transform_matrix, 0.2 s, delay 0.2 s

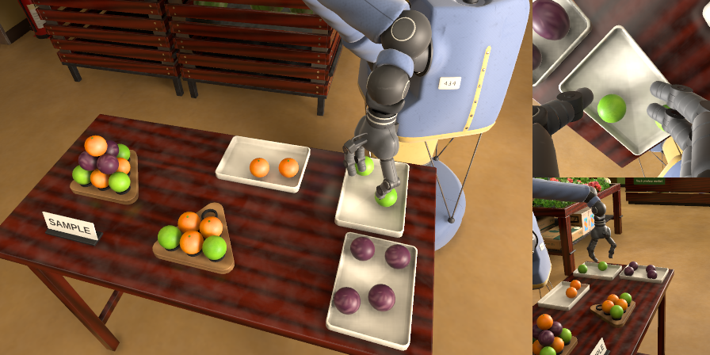R 547 -449 113, 1 -1 -100, -94 -33 -1, 69, tips 0 -46 176, 15 45 178, -15 45 178. Base. Camera 1162 -739 833, -68 5 -73, 13 99 -6
matrix: 0.331 -0.944 0.010 0.547 -0.944 -0.331 -0.011 -0.449 0.013 -0.006 -1.000 0.113; gripper: 0.069; thumb: 0.000 -0.046 0.176; index: 0.015 0.045 0.178; middle: -0.015 0.045 0.178
base: 0.000 0.000 0.000

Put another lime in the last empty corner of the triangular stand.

matrix: 0.331 -0.943 0.009 0.543 -0.944 -0.331 0.007 -0.393 -0.003 -0.011 -1.000 0.100
